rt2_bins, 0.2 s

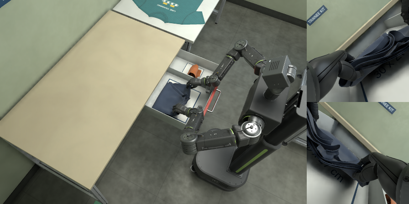R 492 -141 744, 34 11 -93, 92 16 35, 0, tips 14 34 104, 18 49 104, 3 44 107, -10 41 103, -24 42 91. L 494 72 744, 35 -10 -93, -92 13 -36, 4, tips 16 -33 104, 17 -50 105, 4 -49 105, -11 -46 102, -23 -47 92. Base. Camera 339 885 2158, 20 -48 -86, -89 -45 5

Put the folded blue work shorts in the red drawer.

0 127 128 126 128 129 128 255 128 128 128 128 128 128 128 128 128 128 128 128 128 128 128 127 128 127 128 129 128 255 128 128 128 128 128 128 128 128 128 128 128 128 128 128 128 128 128 128
